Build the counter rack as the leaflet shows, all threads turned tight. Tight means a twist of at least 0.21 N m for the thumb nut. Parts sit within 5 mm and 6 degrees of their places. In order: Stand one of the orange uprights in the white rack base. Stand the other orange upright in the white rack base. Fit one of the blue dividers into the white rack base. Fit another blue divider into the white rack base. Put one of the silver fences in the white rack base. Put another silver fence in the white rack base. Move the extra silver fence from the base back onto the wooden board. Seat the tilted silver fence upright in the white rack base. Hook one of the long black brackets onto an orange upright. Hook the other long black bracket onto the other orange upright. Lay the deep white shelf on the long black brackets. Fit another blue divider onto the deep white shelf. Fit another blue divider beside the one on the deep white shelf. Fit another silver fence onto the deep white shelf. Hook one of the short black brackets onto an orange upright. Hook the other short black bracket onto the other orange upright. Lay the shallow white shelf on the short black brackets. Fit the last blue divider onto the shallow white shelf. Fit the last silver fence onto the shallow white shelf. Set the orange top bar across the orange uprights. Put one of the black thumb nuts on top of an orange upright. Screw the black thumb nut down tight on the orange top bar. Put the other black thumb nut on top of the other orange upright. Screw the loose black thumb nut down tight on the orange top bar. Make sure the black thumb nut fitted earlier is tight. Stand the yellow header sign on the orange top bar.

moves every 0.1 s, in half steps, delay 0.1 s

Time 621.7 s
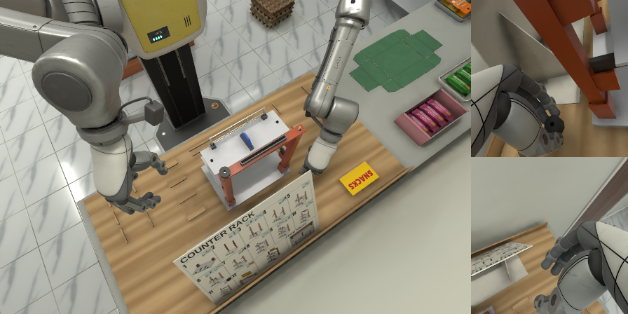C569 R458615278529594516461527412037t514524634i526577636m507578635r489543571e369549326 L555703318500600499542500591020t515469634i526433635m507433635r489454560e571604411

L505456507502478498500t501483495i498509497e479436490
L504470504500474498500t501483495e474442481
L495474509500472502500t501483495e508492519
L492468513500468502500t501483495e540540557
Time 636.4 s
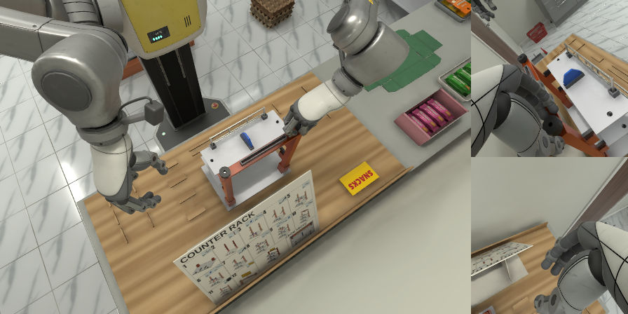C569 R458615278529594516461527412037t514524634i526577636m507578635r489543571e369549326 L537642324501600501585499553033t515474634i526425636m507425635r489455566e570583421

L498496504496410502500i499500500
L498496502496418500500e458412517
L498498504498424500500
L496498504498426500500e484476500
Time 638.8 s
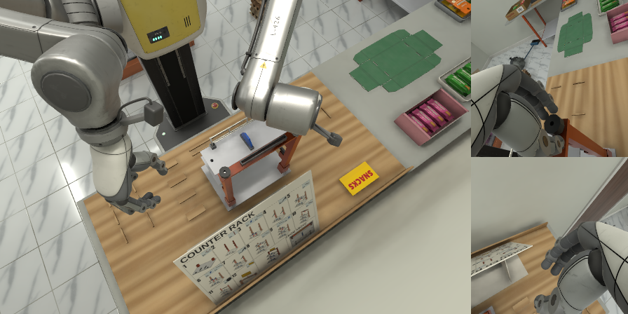C569 R458615277529594516461527412037t514524634i526577636m507578635r489543571e369549326 L536642324500600500454500411032t515473634i525425636m507425635r489456571e525563384

L502498504500502500500i500501500
Lt501497500i500505500m500504500
Lt501496500i500505500
Li500506500m500505500
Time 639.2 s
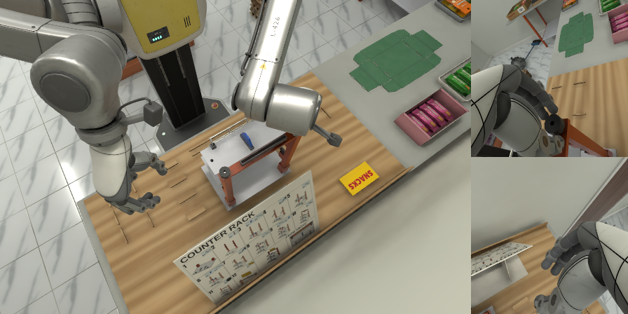C569 R458615277529594516461527412037t514524634i526577636m507578635r489543571e369549326 L536642324500600500454500411031t515473634i525426636m507426635r489456571e525563384

Lt500497500i500506500m500505500
L500498502500502500500t500501500i500506500m500505500
Li500500499m500505500
L500500504500506500500t500499500i500503499m501500500
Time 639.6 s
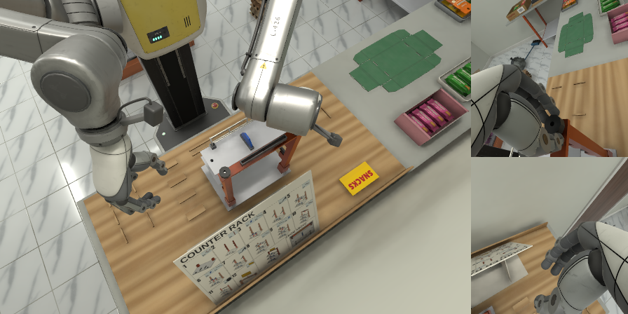C569 R458615277529594516461527412037t514524634i526577636m507578635r489543571e369549326 L536642324500600500453500412023t515471634i526432636m507432635r489456571e525563384

L500500504500522500500t501493499i500505499m500501499
L502498502500540500500t501488497i499507498m500502498r500500497
L502498502498568500500t501490498e511474525
L502498504498592500500t501490498i499507498m500504499r500500497
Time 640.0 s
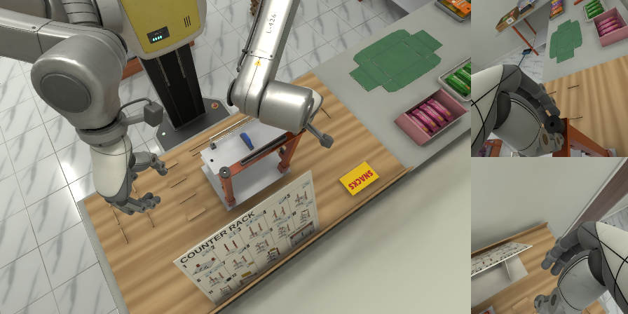C569 R458615277529594516461527412037t514524634i526577636m507578635r489543571e369549326 L536642324500600501440500420021t515470634i526433636m507433635r489456570e525561386

L499498506500604500500t501490498i499508498r500500497
L500498504500604500500t501489497r500500497e546472558
L500498502500604502500t501487497i498509498m500505498r500500497
L500498504498604502500t501487497r500499497
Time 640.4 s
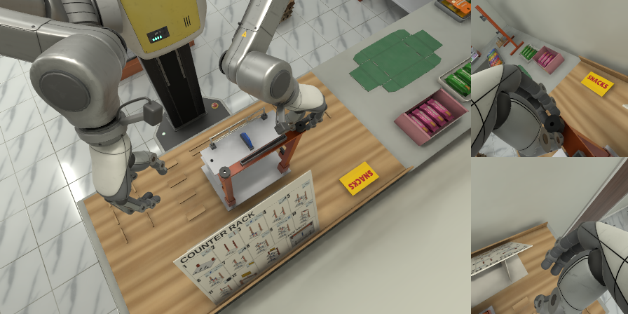C569 R457614278529594516461527412037t514524634i526577636m507578635r489543571e369549326 L536642324500600501405501470020t515469634i526432636m507434635r489456566e532553397

L500498504498604502500t501487497r500499497e574504577
L500498504498604502500t501488497r500499497
L500498504500604502500e578526577
L500498504500606502500
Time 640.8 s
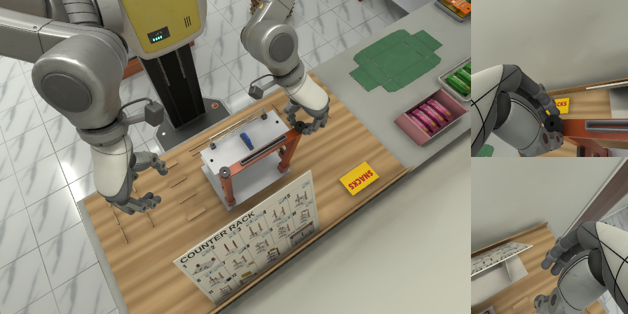C569 R458615277529594516461527412037t514524634i526577636m507578635r489543571e369549326 L536642324501600501410500544020t515469634i526432636m507433635r489455563e547553413

L500500504500604502500t501488497i499510497r500499499e565534568
L499498506500602504500
L500498504500592504500e528518535
L500498504498580502500t501489497m499507497e524526519
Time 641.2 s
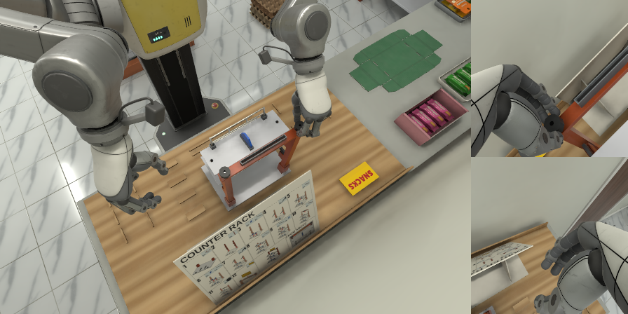C569 R458615277529594516461527412037t514524634i526577636m507578635r489543571e369549326 L536642324501600501476499597020t516468634i527432636m507433635r489454561e560558427

L502498502498574502500e534546506
L502498502500576502500e551584496
L500498502502580502500e556614484
L502498504502586502500
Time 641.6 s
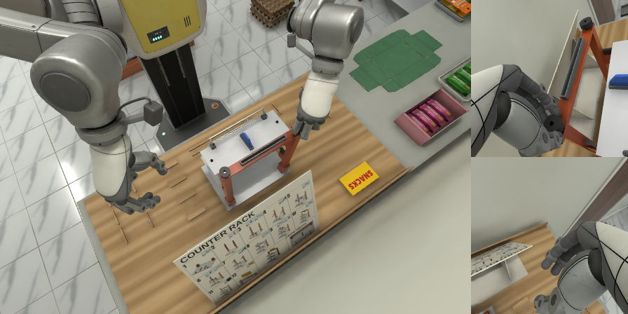C569 R458614277529594516461527412037t514524634i526577636m507578635r489543571e369549326 L536642324501600500533500595019t516468634i527433636m506433635r489454561e567568430

L502498504502596502500
L498498504500604502500
L496498504500606500500
L498498504500606500500
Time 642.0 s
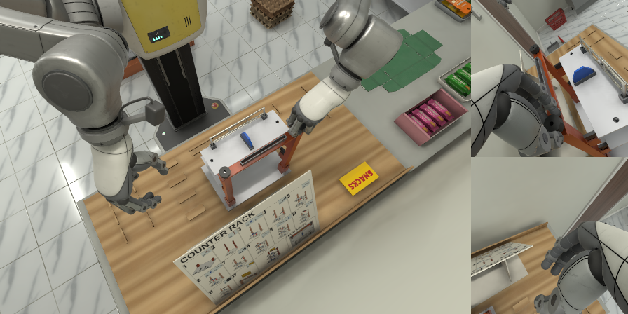C569 R458615277529594516461527412037t514524634i526577636m507578635r489543571e369549326 L537642324501600500580500561019t515468634i527433636m506433635r489454561e572587421

L498498504502606500500e446534391
L498498504502606498500
L498498502502604496500e423506397
L498498502502590496500t501487496m500505498
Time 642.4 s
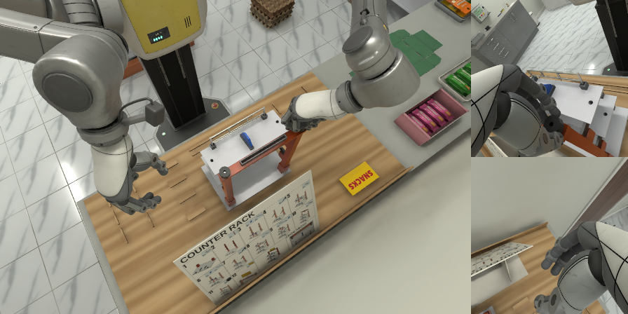C569 R458615277529594516461527412037t514524634i526577636m507578635r489543571e369549326 L537642324499600499599501487019t515469634i527433636m506434635r489454561e563596401

L498496504500572496500t501487496e443498437
L500496504500544498500t501487497
L500496504500518496500
L500496504500504496500
